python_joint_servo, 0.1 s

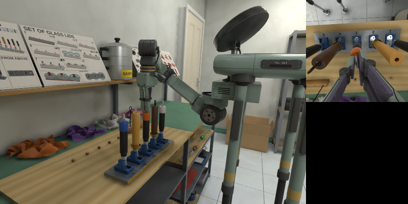R joints 10 119 -61 106 -53 106 -68, 452 308 249, 0 0 -100, 6 100 0, 7. Torso joints 619. Base. Camera 51 986 427, 47 -86 -19, -87 -48 3
arm.servo_j([0.177, 2.079, -1.071, 1.845, -0.922, 1.848, -1.191])
arm.gripper.move(0.007)
torso.move(0.619)
base.move(0.000, 0.000, 0.000)

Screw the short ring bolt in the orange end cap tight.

arm.servo_j([0.185, 2.083, -1.074, 1.848, -0.918, 1.841, -0.715])
arm.gripper.move(0.009)
